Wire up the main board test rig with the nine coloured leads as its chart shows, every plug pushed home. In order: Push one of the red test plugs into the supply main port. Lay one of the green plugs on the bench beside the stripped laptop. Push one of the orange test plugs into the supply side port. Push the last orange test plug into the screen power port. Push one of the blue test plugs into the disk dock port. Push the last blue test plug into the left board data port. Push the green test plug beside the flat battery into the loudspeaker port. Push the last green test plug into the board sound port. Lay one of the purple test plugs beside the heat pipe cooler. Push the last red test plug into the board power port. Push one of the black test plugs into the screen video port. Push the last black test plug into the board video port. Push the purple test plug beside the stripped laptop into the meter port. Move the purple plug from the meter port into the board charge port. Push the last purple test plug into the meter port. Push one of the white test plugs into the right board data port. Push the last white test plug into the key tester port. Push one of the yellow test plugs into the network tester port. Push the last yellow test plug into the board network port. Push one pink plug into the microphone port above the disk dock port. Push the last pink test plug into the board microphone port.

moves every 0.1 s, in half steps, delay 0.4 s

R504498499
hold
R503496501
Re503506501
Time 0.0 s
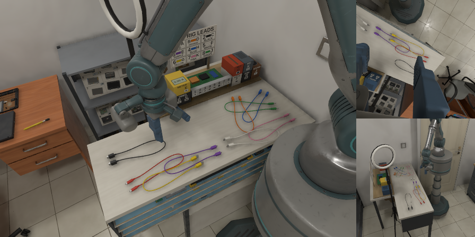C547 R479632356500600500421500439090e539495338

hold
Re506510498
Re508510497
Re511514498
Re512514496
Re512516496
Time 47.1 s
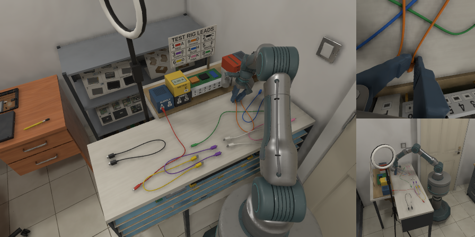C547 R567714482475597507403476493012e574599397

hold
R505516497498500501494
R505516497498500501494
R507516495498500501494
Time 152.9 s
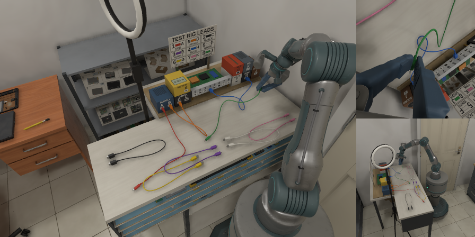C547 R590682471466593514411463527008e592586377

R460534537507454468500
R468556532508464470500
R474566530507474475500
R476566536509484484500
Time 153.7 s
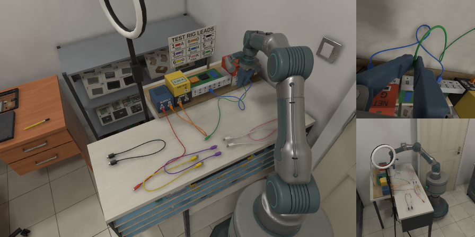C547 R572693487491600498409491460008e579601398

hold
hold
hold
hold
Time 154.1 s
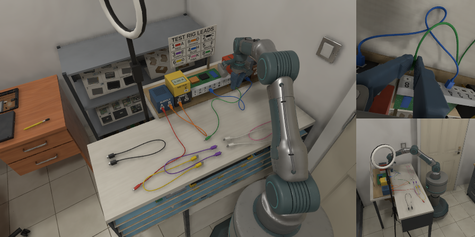C547 R567701495495600499410495456008e576608404

hold
hold
hold
R495498503
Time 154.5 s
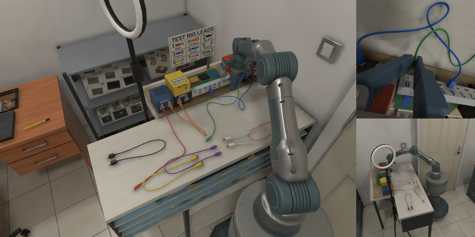C547 R567702495494600500410495456008e576608404

R492500510497500499500
R492500513
R494500512
R493496507
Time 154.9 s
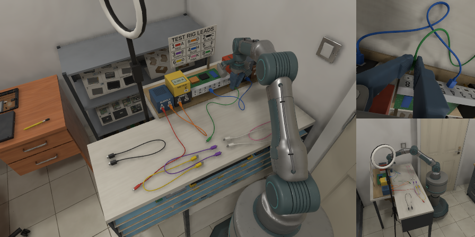C547 R567702496494600500410495456008e576608405

R495496506
R496498505
R495498503
hold
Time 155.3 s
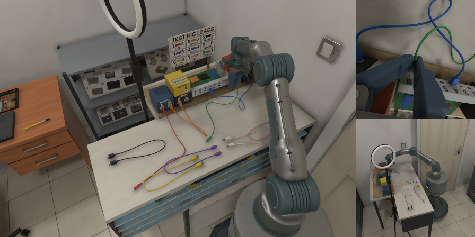C547 R566702498495600498410494456008e576612407

hold
hold
R498496501
R496496505
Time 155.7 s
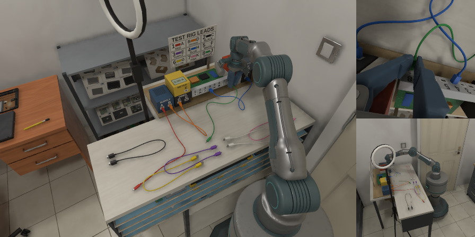C547 R565702500495600498410494456008e575614408

R496496505
R496496505
R496496505
hold
hold
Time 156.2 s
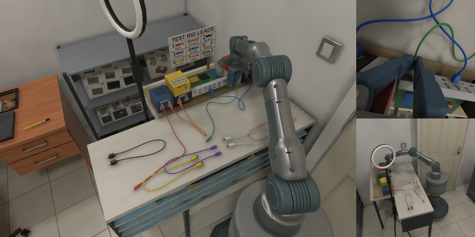C547 R565702500495600498410494456008e575615409

R498496501500500500509
hold
hold
hold
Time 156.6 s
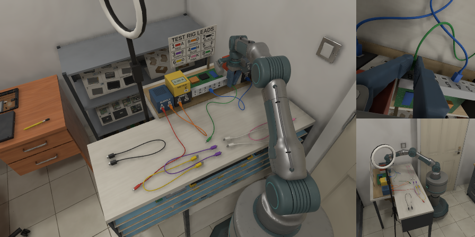C547 R564702501495600498410494456008e575615409

R499498496504500502500
R500500493513502508500
R498504489522502514500
R499504488527502518500
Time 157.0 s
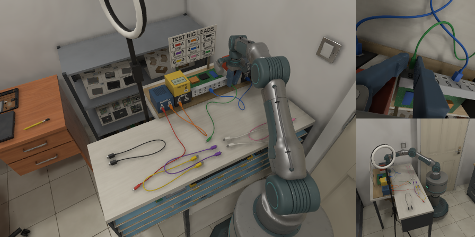C547 R564702502495600498410494456017e575616410

R499504491530504518500
R501504494530504518500
R501504494526504516500
R504502495517502510500
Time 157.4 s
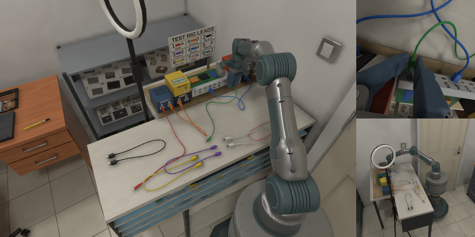C547 R564703500486598511410492456017e577607403

hold
R498498497
hold
R499496498500500500483
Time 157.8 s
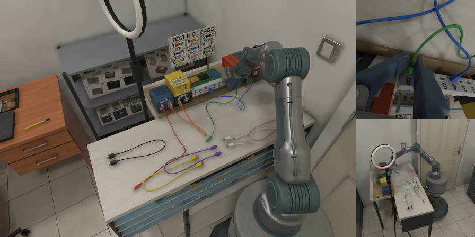C547 R564705500475593528410489457017e581600397

hold
hold
hold
R499498496
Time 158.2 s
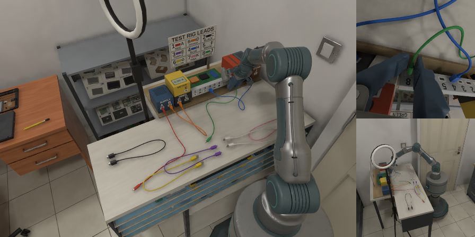C547 R564705500475592529410489457016e581600397

R500498493
R502496489
R506496481
R509496474
R513494469
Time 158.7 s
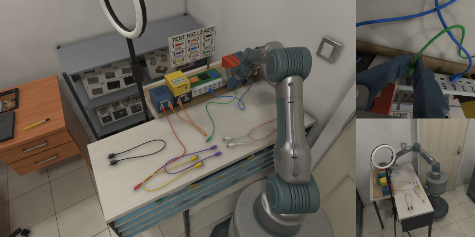C547 R564705500475592529410489457011e581600396

R515492465
R509492474
hold
R498498497
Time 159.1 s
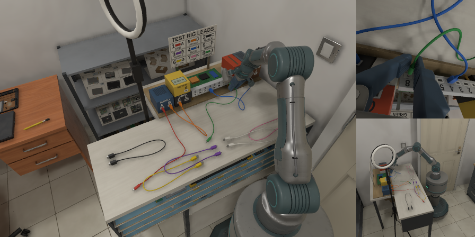C547 R566704496475592529410489457011e582597394

hold
R503494498503500501500
R522482504512500499500
R543470514520502498500
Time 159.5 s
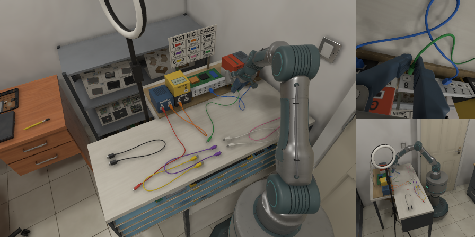C547 R568704493475592529410489457011e582595392

R565454521530502498500
R580450525537500497500
R591452527535500491500
R596466526527500486500
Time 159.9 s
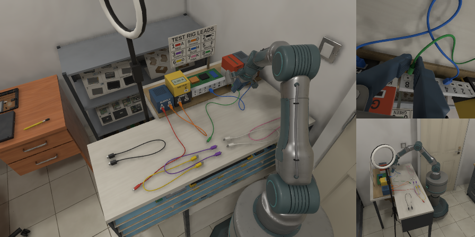C547 R571702494475591534410492456011e584593389

R596490526511500478500
R597516525497502471500
R593536526485506467500
R589544526479508466500
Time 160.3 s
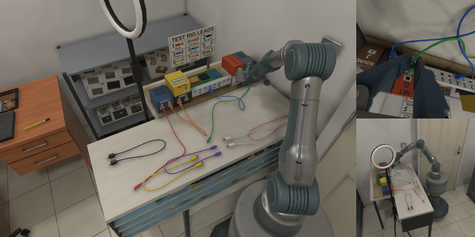C547 R588693500479581554410506456011e591590384

R564546536480508470500
R535546544487506477500
R507536542494504487500
R492524530
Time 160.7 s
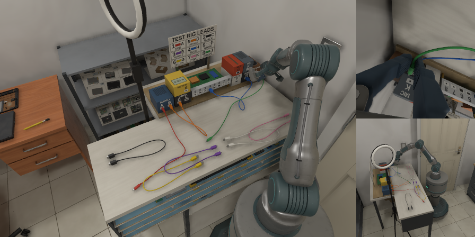C547 R609697506496586551412522457011e595597392

R490508517
hold
R499498498
hold
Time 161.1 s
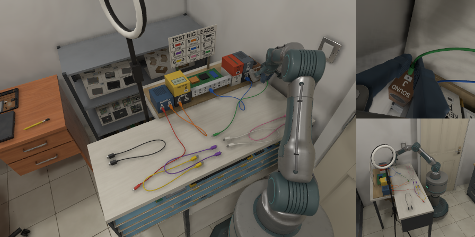C547 R615707515509590543414529458011e594607402

hold
R494498502
R490500507
R491500511
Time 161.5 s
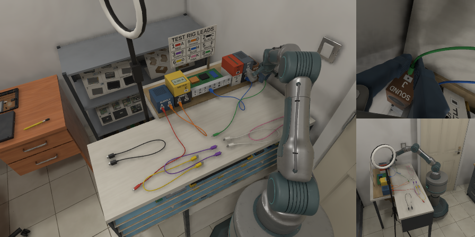C547 R614708516509590543414529458011e594608403

R492498513
R492496510
R493496507
R495496506
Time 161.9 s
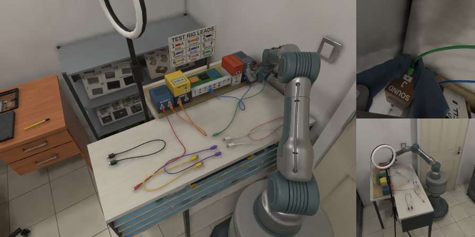C547 R613708517509590543414529458011e593609404

R495496506
hold
hold
R497498499
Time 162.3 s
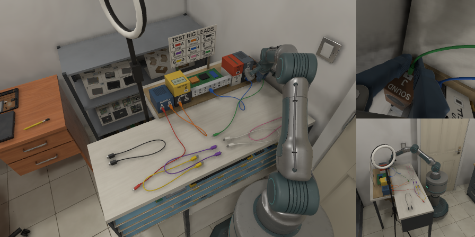C547 R612708520510590543414529458011e593611405

hold
hold
R497498502
R495498506
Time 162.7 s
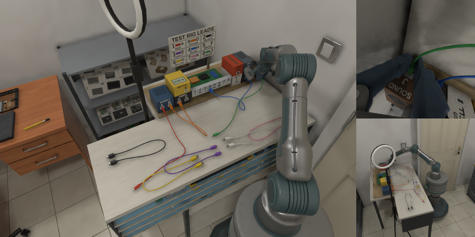C547 R612708521509590543414529458011e593611406

R494498509
R494498509
R492498510
R492498513
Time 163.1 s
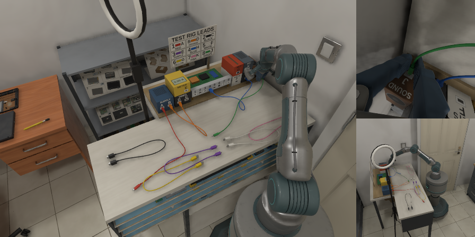C547 R611708521509590543414529458011e593612406

hold
hold
hold
hold
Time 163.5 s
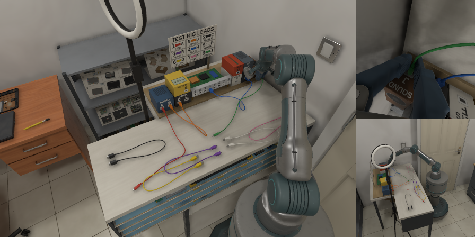C547 R611708522509590543414529458011e592613407

R497498499
R499498496
hold
hold
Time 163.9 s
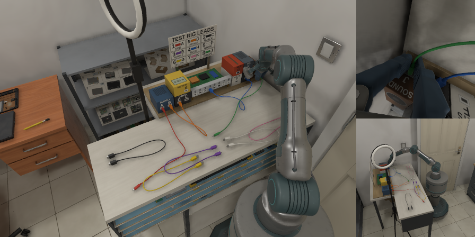C547 R611708523510590543414529458011e592613408

R497498495499500498510
R497498495499500498506
hold
hold
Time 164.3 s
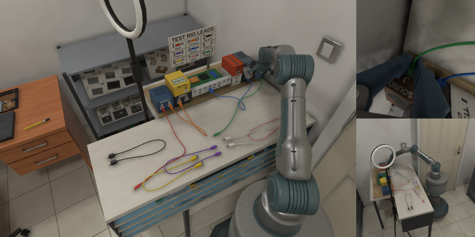C547 R611708523510590543414529458011e592613407

hold
R501496497
R501494497
R497486492
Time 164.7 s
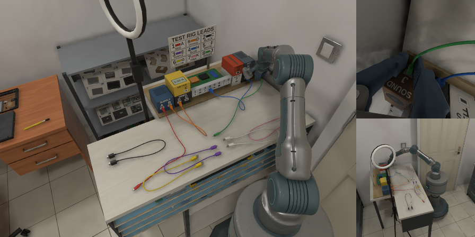C547 R610708523510590543414530458017e592613407

R494474487
R492462481
R497456471
R512458443
R528464420
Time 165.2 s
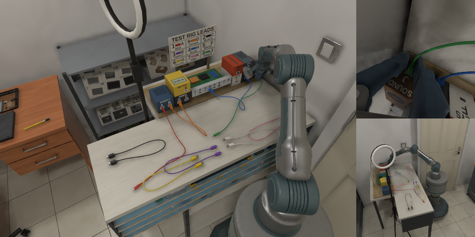C547 R610706522510590543414530458017e592611406

R521478439
R507492475
hold
hold
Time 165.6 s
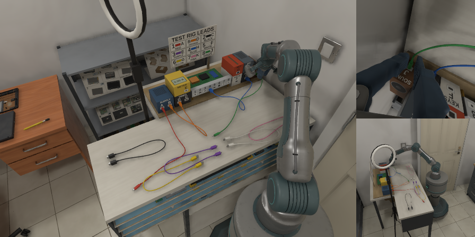C547 R613698511510590543414530458017e592601397

R474492469497486502540
R448490439492470503540
R431488417489458502540
R423490410488452501534
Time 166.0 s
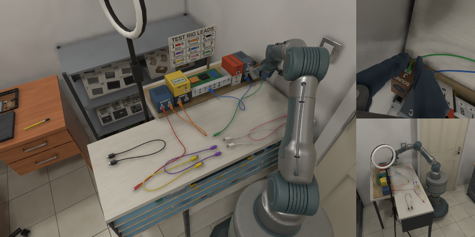C547 R614698509510590543414530458017e593599395

R420492405487450502500
R418492401486450500500
R418490401484450499500
R419490403486450497500
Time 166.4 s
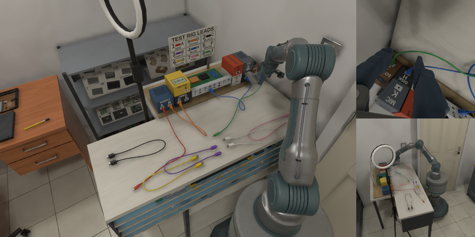C547 R601696493498592538429526435060e590591385

R419494403486448497500
R420498402486448497500
R420504402487448495500
R420510402488450494500
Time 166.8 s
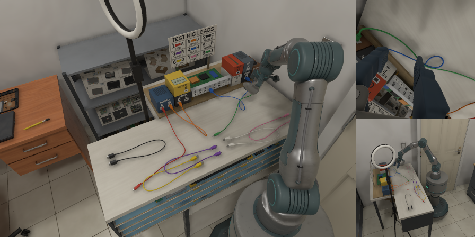C547 R584694473488595527457519412060e585583374

R420514402489450491500
R421514404489448491500
R424514404490448490500
R425514406492448491500
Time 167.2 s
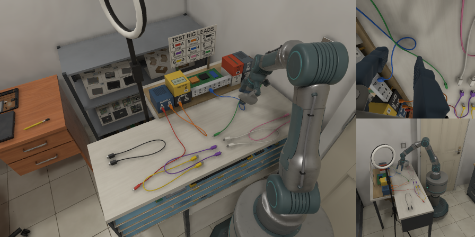C547 R567696453484598514493513401060e580579365

R429512411493452490500
R437512419493456490500
R450508435495464493500
R463506453497474495500
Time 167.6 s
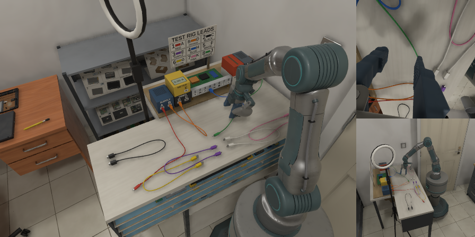C547 R552699434489599503531506405060e574576358

R481502472498486497500
R492500488
hold
hold
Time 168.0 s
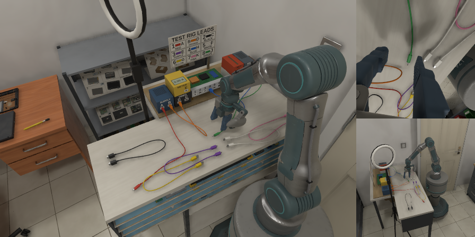C547 R541701420495600498555501416060e570575353

hold
hold
R502498499
hold
R500498500
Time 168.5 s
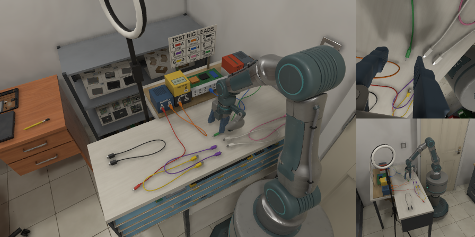C547 R540702418496600497556500417060e570575353

R500498500
hold
hold
R498508504487502492460
R494518512475504481460
